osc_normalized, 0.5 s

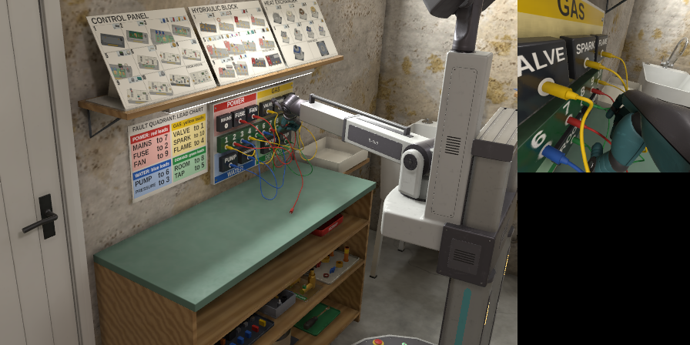R 818 -390 238, 48 -4 -87, -9 -100 0, 26, tips 16 14 107, 17 75 105, 6 36 87, -8 31 78, -18 32 70. Base. Camera -381 1827 1027, 48 -80 -37, -85 -52 2

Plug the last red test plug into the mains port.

[-0.545, 0.164, 0.095, -0.021, -0.017, 0.271, 0.57, 0.005, 0.039, 0.001, 0.000, 0.000, 0.000, 0.000, 0.000, 0.000, 0.000, 0.000, 0.000, 0.000, 0.000, 0.000, 0.000, 0.000, 0.000]
